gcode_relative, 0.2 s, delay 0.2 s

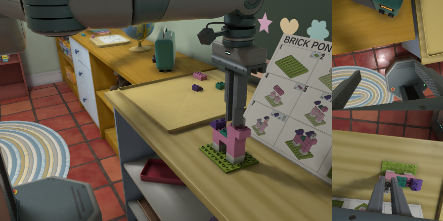R 525 -694 132, 0 0 -100, 0 100 0, 14. L 489 183 317, 0 0 -100, 0 -100 0, 128. Base. Camera 133 -1222 442, 36 84 -41, 91 -41 -5

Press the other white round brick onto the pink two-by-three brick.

T1 G91 G1 X0.0 Y0.0 Z0.0 A0.0 B0.0 C0.0 S0.3
